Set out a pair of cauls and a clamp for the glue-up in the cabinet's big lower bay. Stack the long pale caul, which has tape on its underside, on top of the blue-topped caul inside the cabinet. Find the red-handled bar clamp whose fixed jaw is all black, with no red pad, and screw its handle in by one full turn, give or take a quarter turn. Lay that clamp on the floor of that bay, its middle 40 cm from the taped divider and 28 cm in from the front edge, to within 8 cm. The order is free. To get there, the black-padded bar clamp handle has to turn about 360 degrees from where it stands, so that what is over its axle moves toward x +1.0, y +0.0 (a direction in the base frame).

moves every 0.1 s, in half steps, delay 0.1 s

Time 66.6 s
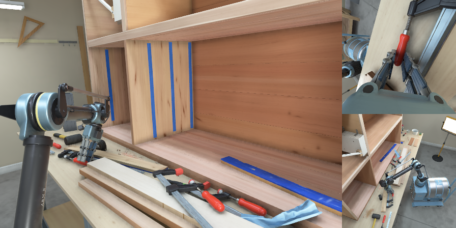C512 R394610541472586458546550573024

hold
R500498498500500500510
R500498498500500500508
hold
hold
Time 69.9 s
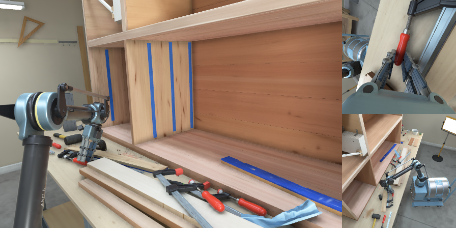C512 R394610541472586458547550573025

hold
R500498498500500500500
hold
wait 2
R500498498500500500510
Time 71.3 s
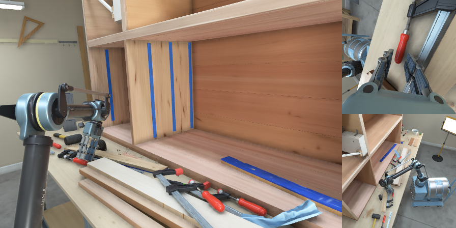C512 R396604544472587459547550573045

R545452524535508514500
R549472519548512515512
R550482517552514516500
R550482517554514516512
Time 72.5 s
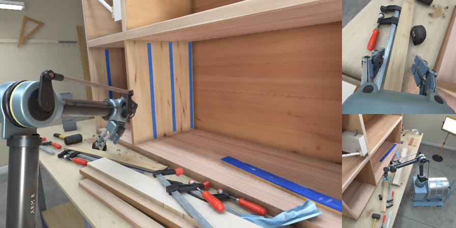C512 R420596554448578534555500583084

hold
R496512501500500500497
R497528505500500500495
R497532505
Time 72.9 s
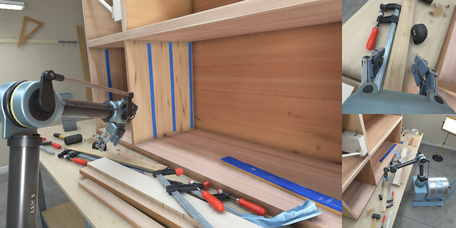C512 R420598554448578534555500583084

R498530500
R498526498
R498522498
R498512498
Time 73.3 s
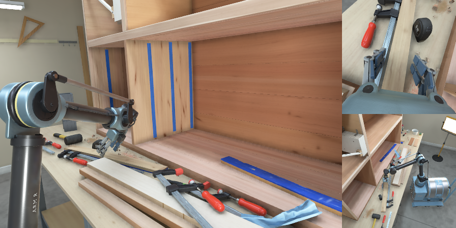C512 R419605555448578534555500583079

hold
hold
hold
R500496498500502500460
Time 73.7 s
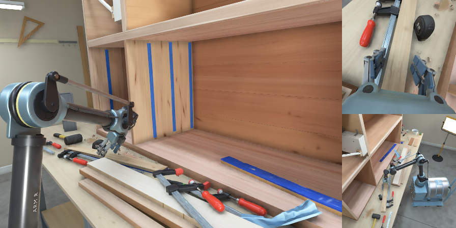C512 R419607555448578534555500583079

R500496498500502500460
R500498498500500500460
R498498498500500500490
R498488498500500500490
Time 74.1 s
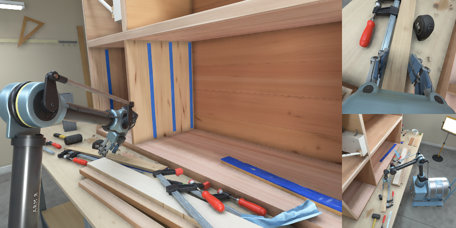C512 R419607555448578535556500583062

R498468498500500500490
R500446498
R500426498
R500424498502500500500
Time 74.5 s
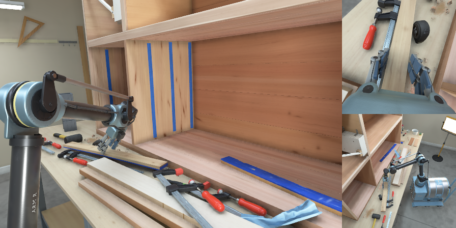C512 R419597555448578534556501583062

R500434498
R500456498
R500478498
R498492498
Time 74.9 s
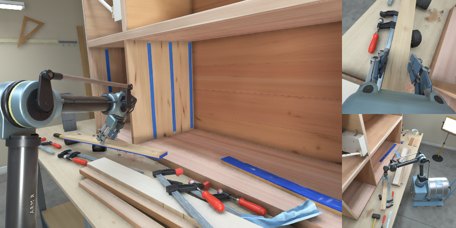C512 R420588555448578535556500583062

hold
hold
R515480485
R531464470
R548450454
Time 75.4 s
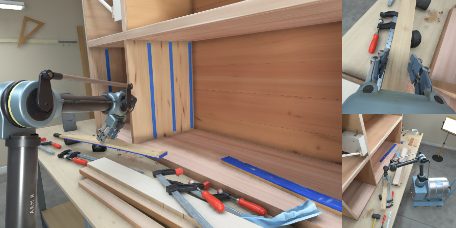C512 R422586553448578535556500583062

R561448447
R574456439500504500500
R578472432500506500500
R582486429500508500500
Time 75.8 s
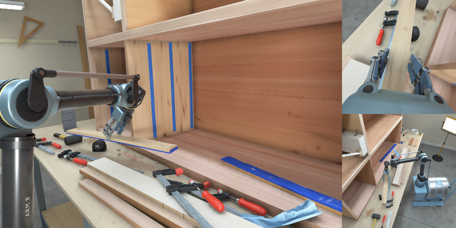C512 R435577542448578536557500582062

R584494429500508498500
R584496429498508498500
R584496427498508498500
R586498426500508498500
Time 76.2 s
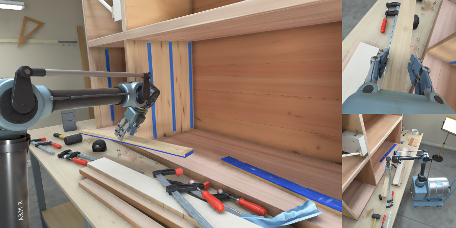C512 R451576529450578538561500579062

R584498427500508498500
R584498429500508498500
R586498428498508498500
R586498428498508500500
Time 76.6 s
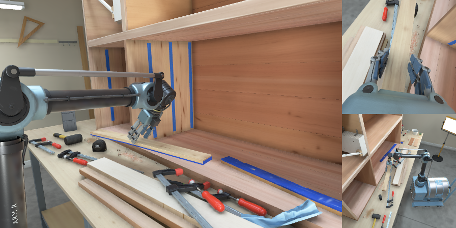C512 R471576512453578541566499575062

R586498428500508500500
R586498428500508498500
R586498430498508498500
R589498432498508498500
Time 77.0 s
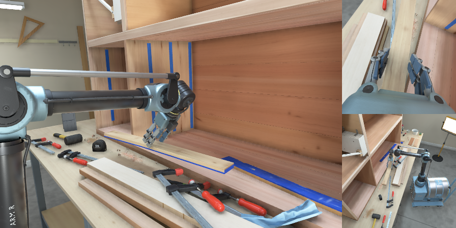C512 R489576497455578544570500572062

R591498431500508498500
R589498432500508498500
R589500434498508500500
R591500435498508500500
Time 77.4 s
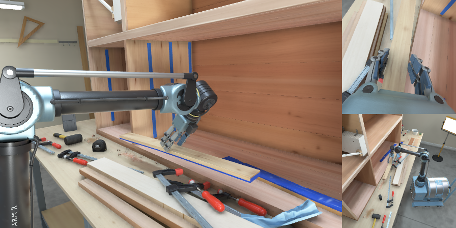C512 R508576483458578546574500568062

R593500435500508498500
R594500437500508498500
R592500439500508500500
R594500439498508500500
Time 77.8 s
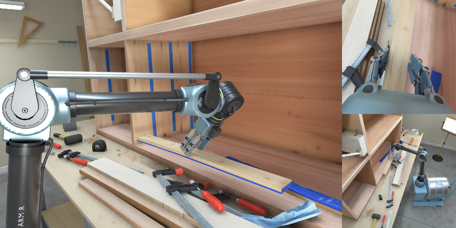C512 R528576470460578548577500564062

R594498439498508498500
R596500441500508498500
R595500443500506500500
R596500441500506500500
